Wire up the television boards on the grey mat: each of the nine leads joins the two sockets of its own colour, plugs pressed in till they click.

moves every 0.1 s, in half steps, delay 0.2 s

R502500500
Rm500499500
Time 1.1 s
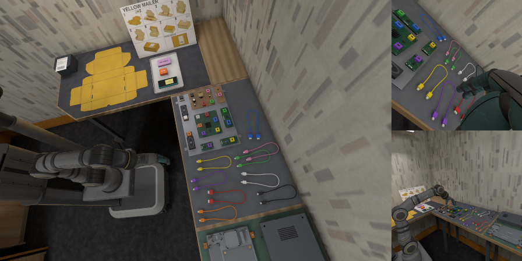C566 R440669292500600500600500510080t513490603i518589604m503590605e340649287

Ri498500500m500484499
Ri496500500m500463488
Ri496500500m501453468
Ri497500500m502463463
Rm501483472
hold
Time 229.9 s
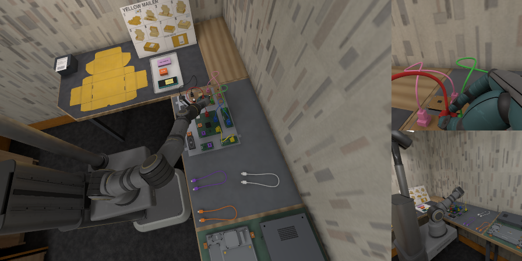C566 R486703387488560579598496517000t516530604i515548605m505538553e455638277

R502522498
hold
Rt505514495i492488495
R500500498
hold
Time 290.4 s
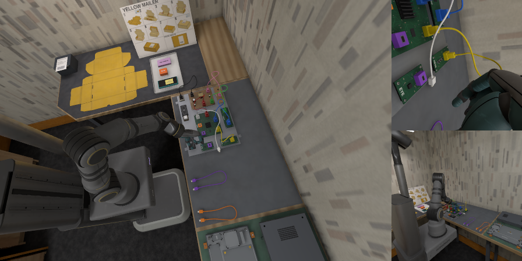C566 R478699318518583447596496527024t513514604i513565606m505537562e416602288

R504492500
R510482502
R524468504
R542460507
R564464511
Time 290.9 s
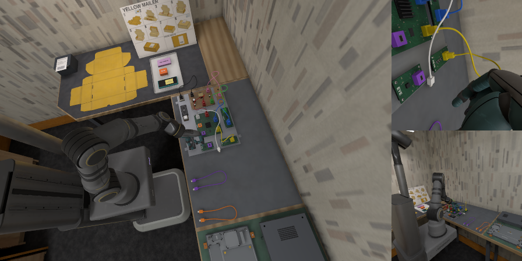C566 R479698318518583447596497528024t513514604i513565606m505537562e415602287

R582476516
R590508518
R588540518
R576572513
R560590511500500500500
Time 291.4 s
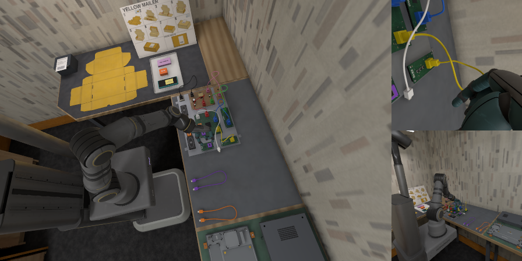C566 R492694321517583447596497527024t513514604i513565606m505537562e419604288

R540590509
R526578505
R514556502
R508536500
R504518500
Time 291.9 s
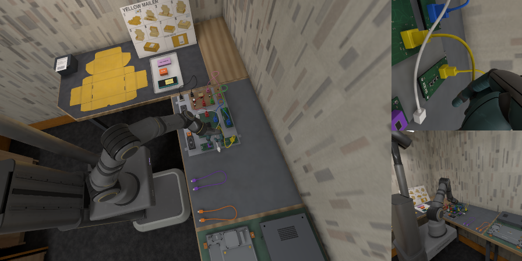C566 R502709323517583447596498527024t513514604i513565606m505537562e432614295

hold
hold
hold
R500522496502500500500t500502501i500496500
R500542494t500504501i500494500
R500550492t500505500
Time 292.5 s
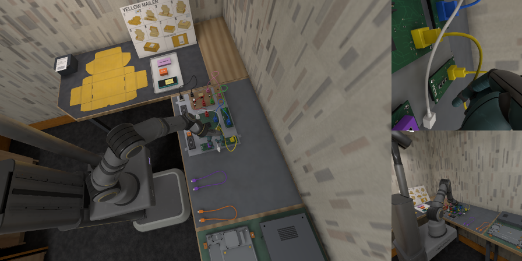C566 R503713323517583447596497527024t513514604i513565606m505537562e434617296

R502540494t500505500i500494500
R500524494t500505500i500494500
R500514496t500504500i500494500
R500508500500500500500t501505500i501493500
Rt501505500i501494500
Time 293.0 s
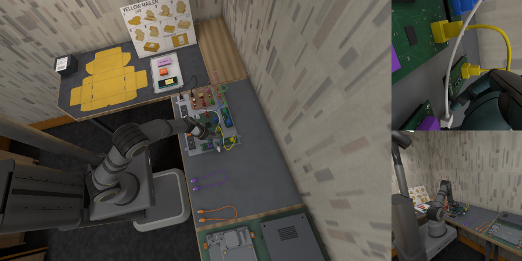C566 R503720322518583447596497527014t512519605i512557606m505537562e437621298

Rt502505500i501494500
Rt502506500i501493500
Rt502506500i501492499
Rt502502500i501494499
Rt502506498i502491497
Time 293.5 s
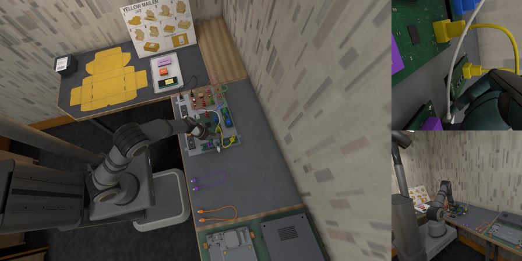C566 R503720322518583447596496527005t511525605i513550607m505537562e437621298

Rt502510497i502487495m500500497
Rt503513496i503484494
hold
R498502498t502513496i503484494m500500497
R498494498
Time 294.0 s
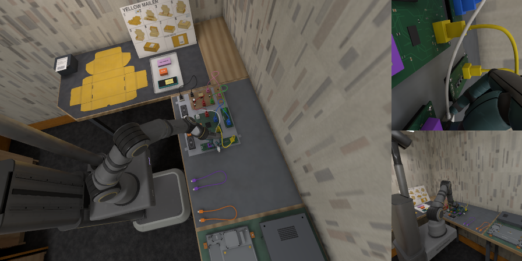C566 R503720322518583447596496527003t512527605i513548606m505537560e437621298

R496482498502502500500m500500497
R496466500504504498500
R492450504510510494500t502509498i501488496m500500498
R488438510516518490500t501506498i500491497m500500498
R482434516522524486500m500501498
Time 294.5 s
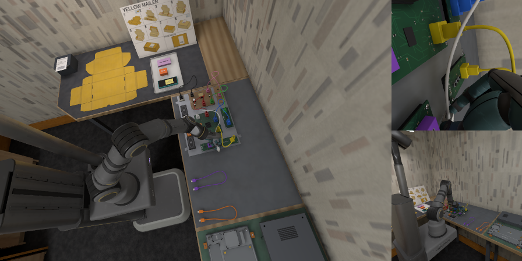C566 R503718322518583448596496526003t512527604i514548606m505537556e436620298

R478434520526528485500m500500499
R476434522530532483500
R476434522532534483500
R474436521532534481500
R472436521532534481500
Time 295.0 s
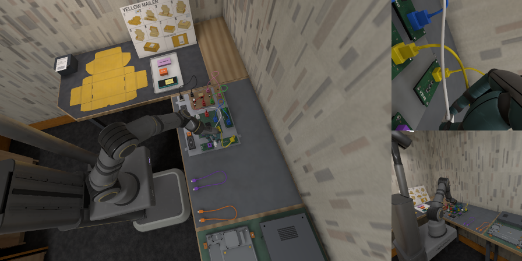C566 R499706325518589458598485510004t512525604i513548606m505537554e430613295

R472440523532534481500
R469448525532534481500
R463460531532534481500
R459472537532534481500
R453482543532534481500
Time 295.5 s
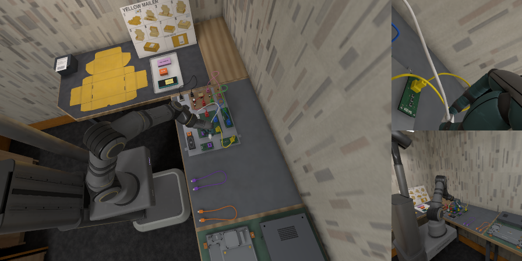C566 R494694331522594474594472482004t512525604i513547606m505537554e423608294

R451492545532536481500
R449496547532536481500
R447500547532534481500
R447500549532534481500
R447500549532534481500
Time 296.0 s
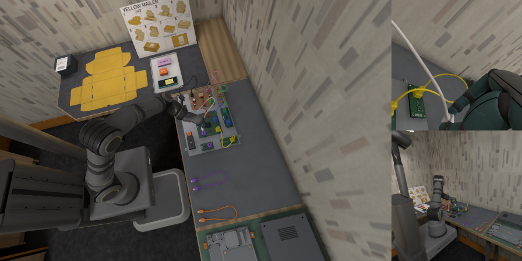C566 R485690340531594489583468454004t512525604i513547606m505537554e420608297

R447500549532534481500
R447500549532534481500
R447502549532534481500
R447502549532534481500
R449504547532534481500
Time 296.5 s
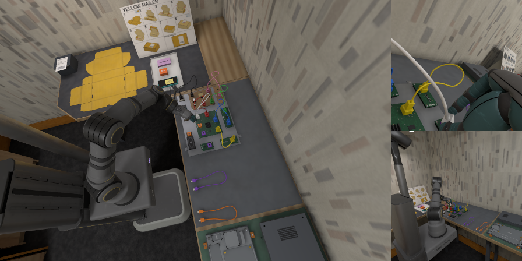C566 R475690350542591501565470430004t512525604i513547606m505537554e419612304

R451510545532534481500
R455522541532534481500
R459534535532534481500
R465544531532534483500
R469552525530532483500
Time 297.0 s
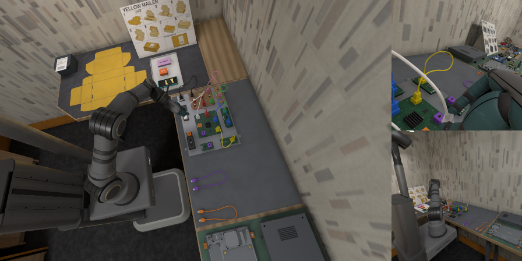C566 R465692360555583509542481411004t512525604i513547606m505537554e417617312

R476558522528528485500
R480560518522524486500
R488558512516516490500
R494552506510510494500
R498542502e494526518
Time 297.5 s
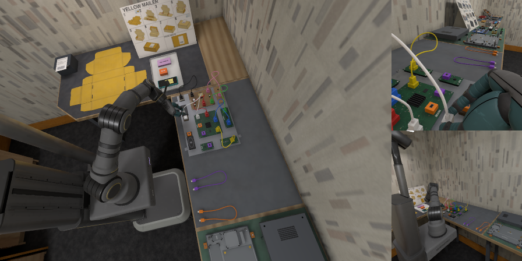C566 R459701366567574511521496402004t512525604i513547606m505537554e416626321

R500530500
R500520500
R500510498
hold
hold
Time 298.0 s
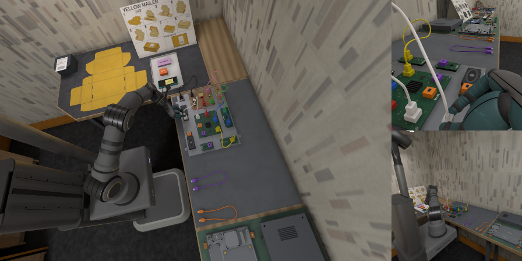C566 R458710367569571511517500401004t512525604i513547606m505537554e415632324

hold
R502504498498502500500
R502508496496504498500
R502510496
R500510498498504500500
R500508498500502500500
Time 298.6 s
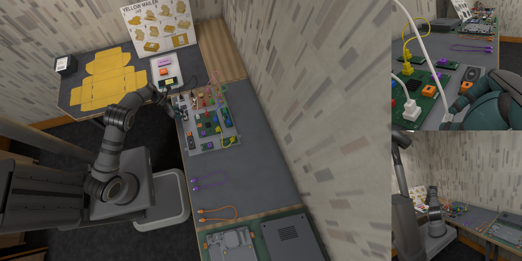C566 R458711367569571510516499401004t512525604i513547606m505537554e415633325

R500508498
hold
hold
Rt501509498m500500501
Rt501510498i502490497
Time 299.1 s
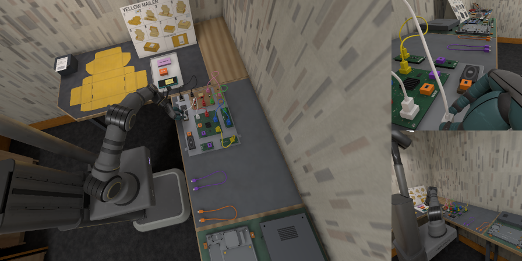C566 R458713366570571509514498401004t512525604i513547606m505537554e416635326

Rt501511497i502488496m500501499
Rt501512497i502487496
R502502500498498504500t502519494i503481492
R502502500494496514500t503527489i505473486
R504504502490494522500
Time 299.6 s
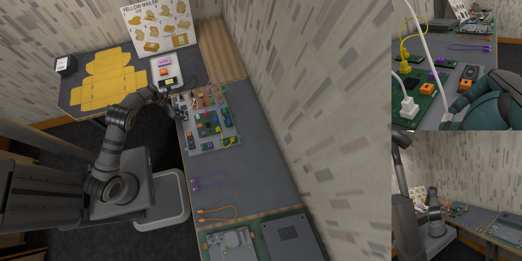C566 R458713366570571509514498401004t512526605i513547606m505538554e415635326

R508504502485492528500m500500499
R510506502488492524500
R508508500
R502508500
R496508498498500504500
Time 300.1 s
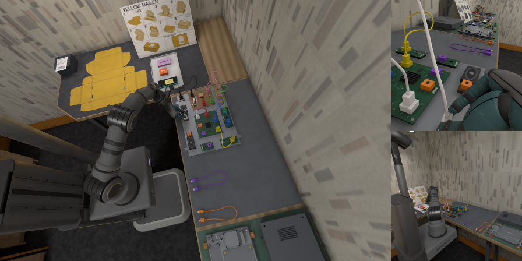C566 R459713367561579506518493402003t512526605i514546606m505538553e418635325

R492510496
R490510496
R496510498
R504510500
R508510500
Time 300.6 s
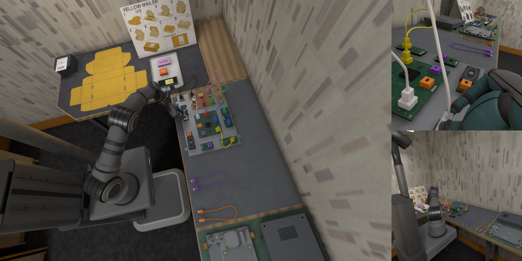C566 R458714367558581505519492402003t513526605i514546606m505538553e418635325

hold
hold
hold
hold
hold
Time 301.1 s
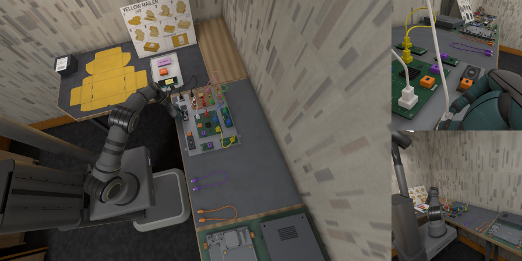C566 R459714367558581505519492402003t513526605i514546606m505538553e418636325

R502506500502500502500t502531486i505470482
R502508498t503534483i507467479
R502512498504500504500i507466478
R502514498504502504500
Rt503534482
R502512500
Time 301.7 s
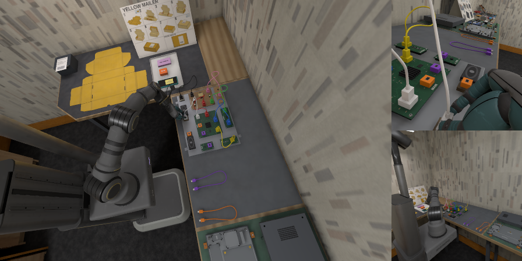C566 R459714367558581506519494402003t513527605i514546606m505538553e418635325

hold
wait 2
R502502498t501518494i503481492
R500494498500500500500t500499500i500499500
R498490498i500501500
R494488496t500499500i499501500
